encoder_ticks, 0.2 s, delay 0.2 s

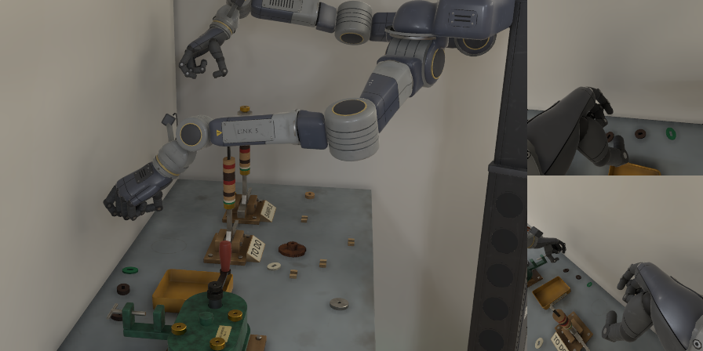R joints -25 95 -54 4 92 -69 -12, 605 226 396, -36 34 -87, 69 73 0, 24, tips 16 20 107, 17 74 107, 7 44 74, -10 40 66, -21 39 59. L joints 85 75 -92 67 66 -42 48, 513 609 196, 28 -22 -94, -60 -80 1, 25, tips 16 -19 106, 16 -74 108, 7 -44 74, -10 -40 66, -21 -39 59. Torso joints 660. Base. Camera -416 1642 782, 48 -81 -34, -85 -52 1
1759,3134,1429,2097,3092,1259,1912,24,16,20,107,17,74,107,7,44,74,-10,40,66,-21,39,59,3020,2901,999,2812,2803,1572,2596,25,16,-19,106,16,-74,108,7,-44,74,-10,-40,66,-21,-39,59,660,0,0,2048

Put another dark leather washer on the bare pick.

1760,3134,1429,2100,3092,1258,1914,24,16,20,107,17,74,107,7,43,73,-10,40,66,-22,39,59,2911,2874,982,2623,2674,1589,2797,25,16,-19,106,16,-75,108,7,-44,74,-10,-41,65,-21,-39,59,660,0,0,2048
